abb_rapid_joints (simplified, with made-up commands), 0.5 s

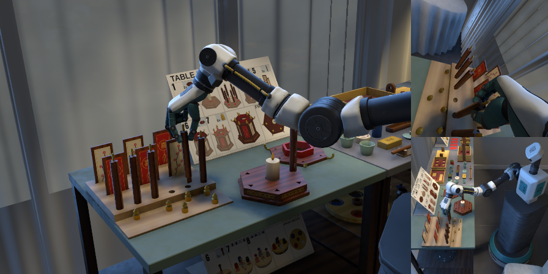R joints 68 0 56 18 -88 -27, 705 -181 174, 0 0 -100, 86 51 0, 14, tips 15 32 125, 24 60 126, 7 61 126, -10 41 62, -21 40 55. Torso joints 332. Base. Camera 77 799 611, 47 -81 -36, -87 -48 -5
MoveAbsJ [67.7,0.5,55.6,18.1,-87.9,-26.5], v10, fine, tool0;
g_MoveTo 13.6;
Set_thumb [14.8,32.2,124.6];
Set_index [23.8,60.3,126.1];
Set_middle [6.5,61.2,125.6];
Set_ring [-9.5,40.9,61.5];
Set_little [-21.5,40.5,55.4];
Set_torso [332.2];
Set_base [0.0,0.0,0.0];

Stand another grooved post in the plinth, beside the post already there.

MoveAbsJ [66.2,0.5,60.1,18.5,-91.0,-26.0], v40, fine, tool0;
g_MoveTo 0.5;
Set_thumb [15.1,38.4,123.4];
Set_index [23.0,56.7,125.0];
Set_middle [6.5,59.8,124.7];
Set_ring [-9.6,41.1,61.3];
Set_little [-21.2,40.0,55.8];
